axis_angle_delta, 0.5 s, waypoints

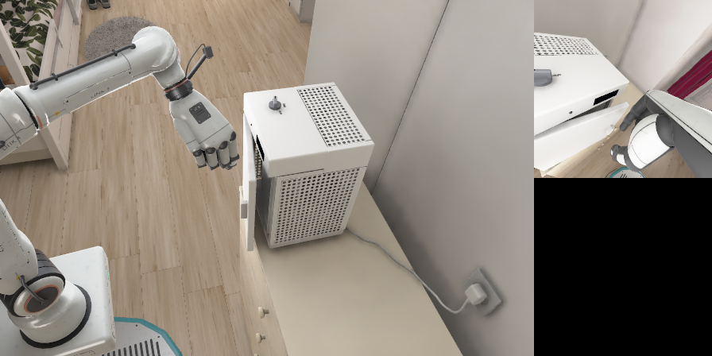R 544 128 338, 14 12 -98, 38 -92 -6, 19, tips 22 38 177, 22 95 178, 9 61 105, -14 57 94, -30 55 84. Camera 385 -548 1031, 26 62 -74, 94 -34 5

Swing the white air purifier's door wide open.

position: -0.7 -3.9 -8.5; rotation: -0.04 -0.37 -0.93 32.8; gripper: 1.9; thumb: 0.1 0.0 0.0; index: 0.0 -0.1 0.0; middle: 0.0 0.0 0.0; ring: 0.0 0.0 0.0; little: 0.0 0.0 0.0
